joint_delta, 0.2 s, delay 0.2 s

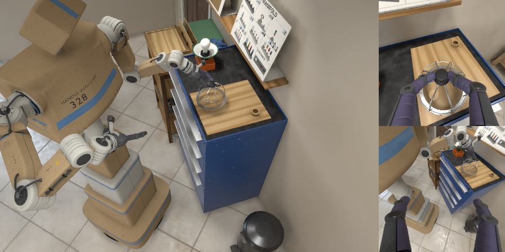R joints 74 35 -48 109 -83 27 148, 316 -73 341, -24 73 -64, 94 34 4, 126, tips 0 -74 146, 0 74 147. L joints -3 8 25 125 -13 -77 111, 414 478 162, 66 35 -67, 47 -88 0, 19, tips 0 17 146, 0 -18 146. Torso joints 729. Base. Camera 862 -518 1227, -31 52 -79, 88 48 -3

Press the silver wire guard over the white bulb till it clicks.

L507490513498492500490485t500475488i500535481 B500500500
